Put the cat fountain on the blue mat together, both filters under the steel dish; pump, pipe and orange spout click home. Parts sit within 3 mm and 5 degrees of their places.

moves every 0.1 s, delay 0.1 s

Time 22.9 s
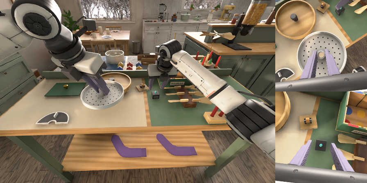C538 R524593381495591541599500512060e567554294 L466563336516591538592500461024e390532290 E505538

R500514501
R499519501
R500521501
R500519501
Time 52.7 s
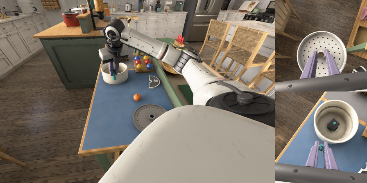C540 R463581394479592534585500552014e546547352 L390562256476591533581500559024e390531168 E446540

R495468535501503500500
R493486541501503500500
R493503545501503500500
R494513541
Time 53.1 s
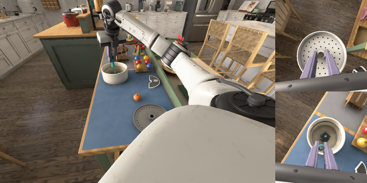C540 R461571411481592534587500549014e534541353 L390562256476591533581500559024e390531168 E446540

R495517533502502500500
R497515520
R499511510
R500506504
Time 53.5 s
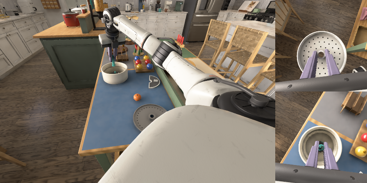C540 R459577422482592536589499547014e525539352 L390562256476591533581500559024e390531167 E446540

R500503501
hold
hold
R500504500500500501500
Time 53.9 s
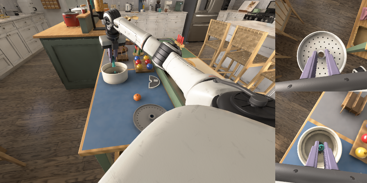C540 R459578423482591536588499547014e525540352 L390562256476591533581500559024e390531168 E446540

R500508500
R501515500500499501500
R501520500
R500521500
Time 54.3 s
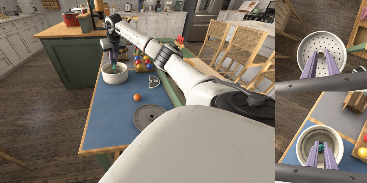C540 R459583423481591536588500547014e527542352 L390562256476591533581500559024e390531168 E446540

R500519500
R500513500
R500508500
hold
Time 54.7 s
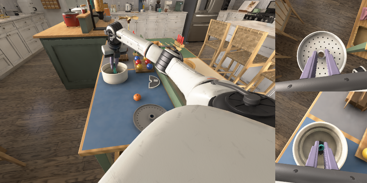C540 R459590423480591536588500547014e528546352 L390562256476591533581500559024e390531167 E446540

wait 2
R500507500
R500512500499500500500
R500516500
R500520501498500499500
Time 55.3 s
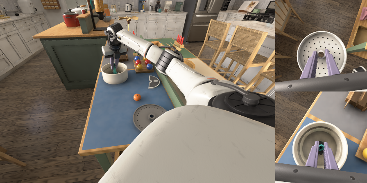C540 R459590423480591537588501547014e528547352 L390562257476591533581500559024e390531168 E446540

R500522501
R500523501
hold
hold
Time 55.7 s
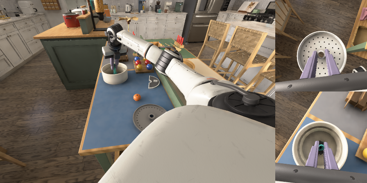C540 R459590424480591536588501547014e528547353 L390563257476591533581500559024e390531169 E446540

R500516501
R500510500
R500505500499500500500
R500502500
R500499500
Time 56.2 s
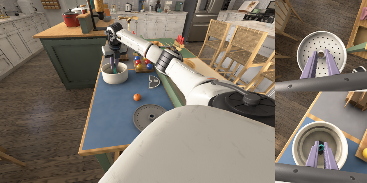C540 R459590423480591536588500547014e528546352 L390562256476591533581500559024e390531168 E446540

R500498500
hold
hold
R500498500500500500525
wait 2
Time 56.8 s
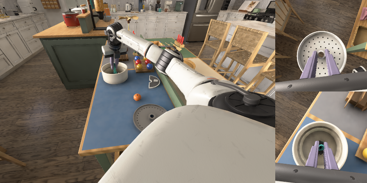C540 R459590423481591536588500547014e528546352 L390562256476591533581500559024e390531167 E446540

hold
hold
hold
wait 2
R500493500
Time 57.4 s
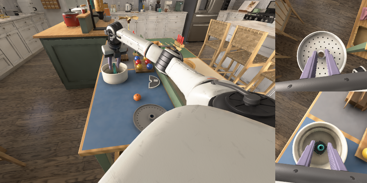C540 R459590423480591536588500547039e528546352 L390562256476591533581500559024e390531168 E446540

R500485500
R500478499
R500477499
R501484500
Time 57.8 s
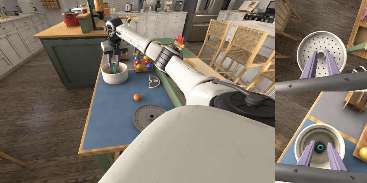C540 R459584423480591536588500547039e527543352 L390562256476591533581500559024e390531168 E446540

R504492500
R515493498500503500500
R527491496500507500500
R539490495499510500500
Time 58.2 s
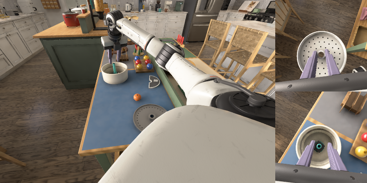C540 R462578422481591536589500546039e530541352 L390563256476591533581500559024e390531167 E446540

R548488493499513500500
R552488492498514499500
R553489492498515499500
R553491492498515500500
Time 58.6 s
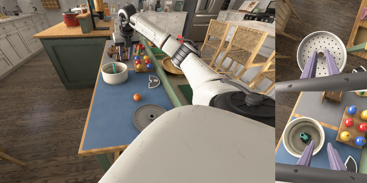C540 R482573419488592538596500528039e545541352 L390562256476591533581500559024e390531167 E446540

R553492492498516500500
R553492492498516499500
R553494492498516499500
R553495492498517500500
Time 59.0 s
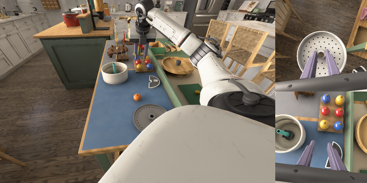C540 R506569416498592538600501504039e561539349 L390562256476591533581500559024e390531167 E446540

R554496491498517500500
R554497491498517500500
R554498491498517499500
R553499491498517500500
